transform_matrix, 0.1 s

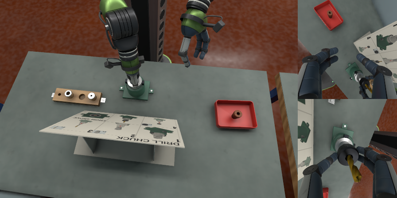R 418 288 159, -15 -14 -98, -71 -68 21, 42, tips 0 -30 145, 12 29 146, -12 29 146. L 319 477 273, 30 32 -90, 94 -25 23, 45, tips 0 32 145, 12 -30 146, -12 -30 146. Base. Camera 681 542 762, -31 -22 -93, -52 85 -3
right matrix: 0.690 -0.708 -0.149 0.418 -0.724 -0.675 -0.142 0.288 0.000 0.206 -0.979 0.159; gripper: 0.042; thumb: 0.000 -0.030 0.145; index: 0.012 0.029 0.146; middle: -0.012 0.029 0.146
left matrix: 0.154 0.941 0.302 0.319 0.912 -0.253 0.323 0.477 0.381 0.226 -0.897 0.273; gripper: 0.045; thumb: 0.000 0.032 0.145; index: 0.012 -0.030 0.146; middle: -0.012 -0.030 0.146
base: 0.000 0.000 0.000

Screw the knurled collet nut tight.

right matrix: 0.235 -0.951 -0.201 0.417 -0.972 -0.230 -0.050 0.286 0.001 0.207 -0.978 0.159; gripper: 0.028; thumb: 0.000 -0.013 0.140; index: 0.012 0.015 0.143; middle: -0.012 0.015 0.142
left matrix: 0.154 0.941 0.303 0.318 0.912 -0.253 0.324 0.476 0.381 0.226 -0.897 0.273
